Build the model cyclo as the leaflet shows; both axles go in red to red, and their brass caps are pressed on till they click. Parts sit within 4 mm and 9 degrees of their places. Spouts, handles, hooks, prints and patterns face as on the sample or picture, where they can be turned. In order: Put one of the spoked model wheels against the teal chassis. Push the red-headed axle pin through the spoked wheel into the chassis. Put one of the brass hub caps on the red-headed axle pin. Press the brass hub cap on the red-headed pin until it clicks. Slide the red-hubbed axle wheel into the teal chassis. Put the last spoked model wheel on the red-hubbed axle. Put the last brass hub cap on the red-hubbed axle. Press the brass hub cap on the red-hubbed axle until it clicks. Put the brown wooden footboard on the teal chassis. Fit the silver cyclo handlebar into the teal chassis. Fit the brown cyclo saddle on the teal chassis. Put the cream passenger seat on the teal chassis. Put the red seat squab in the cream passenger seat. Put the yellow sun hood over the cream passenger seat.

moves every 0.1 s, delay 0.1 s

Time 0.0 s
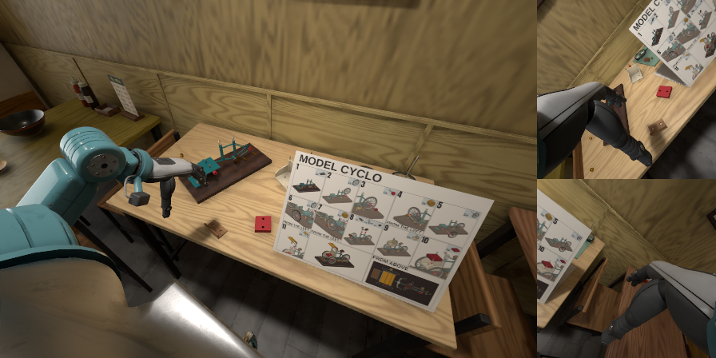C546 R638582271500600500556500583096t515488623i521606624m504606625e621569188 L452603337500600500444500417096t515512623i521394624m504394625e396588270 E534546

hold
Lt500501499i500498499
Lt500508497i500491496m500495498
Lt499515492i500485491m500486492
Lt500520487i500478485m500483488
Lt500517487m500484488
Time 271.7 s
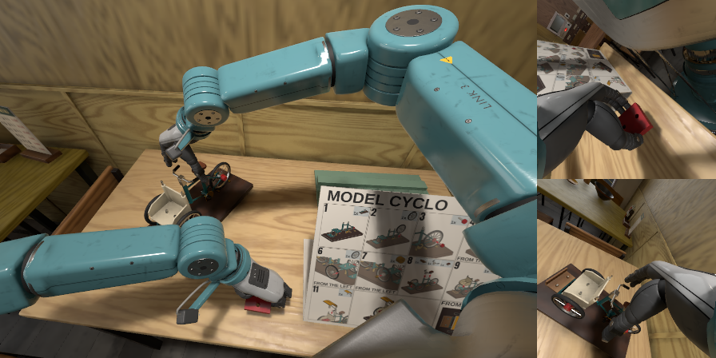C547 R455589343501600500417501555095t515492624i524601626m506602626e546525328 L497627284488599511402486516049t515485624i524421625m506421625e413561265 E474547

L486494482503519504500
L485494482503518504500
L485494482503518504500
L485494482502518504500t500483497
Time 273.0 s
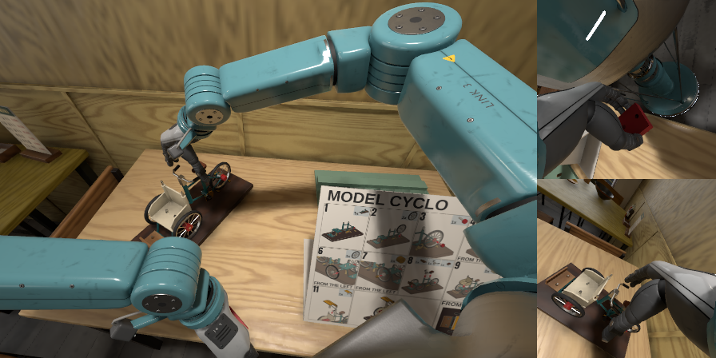C547 R455589343501600500417501555095t515492624i524601626m506602626e547524328 L483621269488595529428472563049t515485624i524421625m506421625e406550264 E474547

B504509484
B508518467
B512527451
B515533440
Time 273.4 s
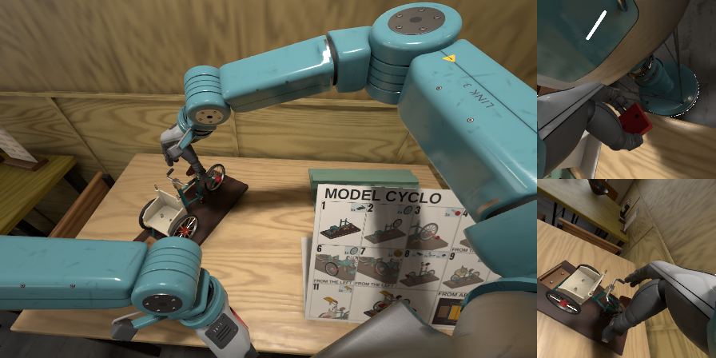C547 R455589343501600500417501555095t515492624i524601626m506602626e546524329 L483621269488595528428472563049t514485624i524421625m506421625e406550262 E474547

B516535435
B516535436
B515532441
B512526451
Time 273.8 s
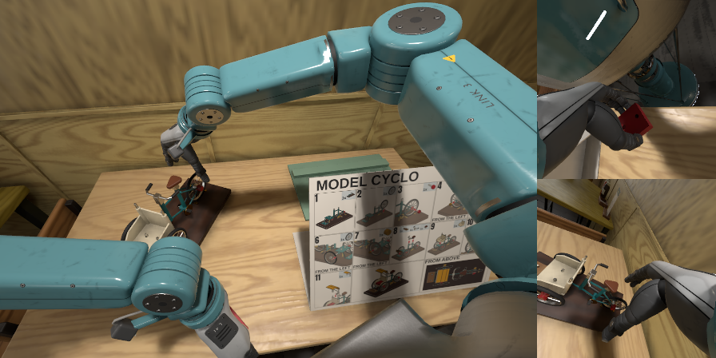C547 R455589343501600500417501555095t515492624i524601626m506602626e546524329 L483621269488595528428472563049t514485624i524421625m506421625e407550262 E474547

B508518466
B504508484
hold
hold
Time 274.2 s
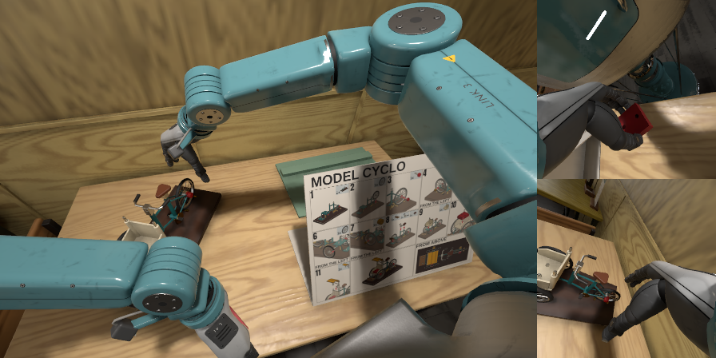C547 R455589343501600500417501555095t515492624i524601626m506602626e547524328 L484621269488595528428472563049t514485624i524421625m506421625e406550264 E474547

hold
hold
hold
hold
E504500
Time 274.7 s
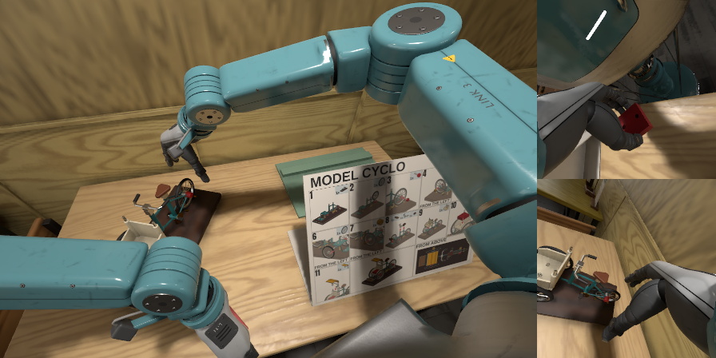C547 R455589343501600500417501555095t515492624i524601626m506602626e547524328 L483621269488595528428472563049t514485624i524421625m506421625e406550264 E474547

E523499
E554497
E587495
E612494
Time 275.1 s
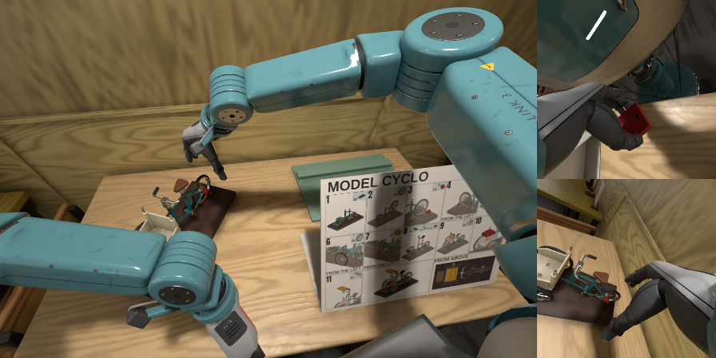C546 R471589348501600500425501566095t515492624i524601626m506602626e559525322 L489621271492595530437472572049t514485624i524421625m506421625e411551276 E482546

E621493
E613494
E588495
E553497
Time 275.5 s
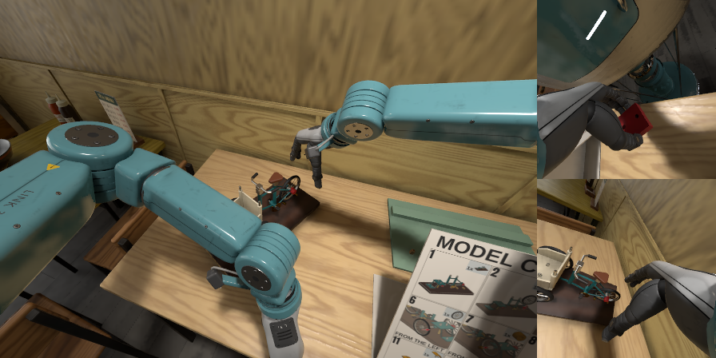C545 R532590348501600499466501594095t515492624i524601626m506602626e597525283 L510622272507595530479472594049t514485624i524421625m506421625e445551314 E511545

hold
hold
hold
hold
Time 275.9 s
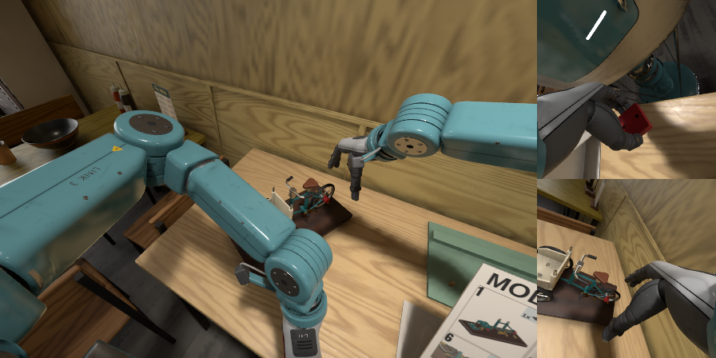C544 R547590344501600499478501598095t515492624i524601626m506602626e603525270 L516622271511595529492472596049t514485624i524421625m506421625e456551320 E518544

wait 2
L498494505500502500500
L495487512501505501500
L491479520502509502500
L488473526503513502500
